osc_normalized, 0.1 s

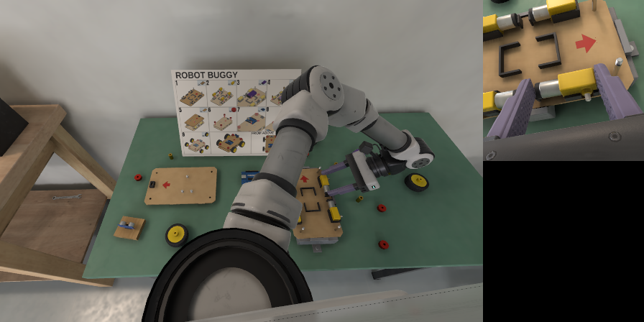R 528 -322 69, 7 78 -62, 100 -9 0, 62. Base. Head -7 54. Camera 242 -9 634, 58 -7 -81, -13 -99 0

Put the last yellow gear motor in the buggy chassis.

[0.004, -0.005, -0.003, 0.021, -0.008, -0.001, -0.08, 0.000, 0.000, 0.000, 0.000, 0.000]
